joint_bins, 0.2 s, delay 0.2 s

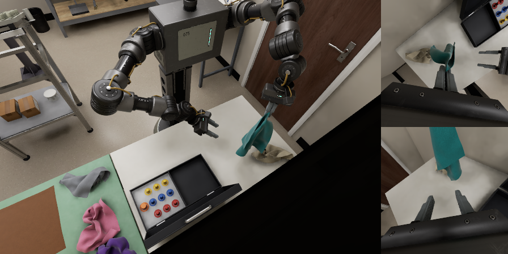R joints 97 45 -119 123 -14 -20 95, 532 -110 1028, 45 65 -61, 82 -57 0, 52. L joints 124 0 -123 64 -62 42 111, 642 47 1202, 13 -15 -98, -75 -66 0, 2. Torso joints 791. Base. Camera 896 -499 1835, -46 30 -84, 49 87 5

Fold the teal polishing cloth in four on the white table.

127 129 128 124 130 136 123 127 128 126 120 123 134 140 102 0 128 128 128 128
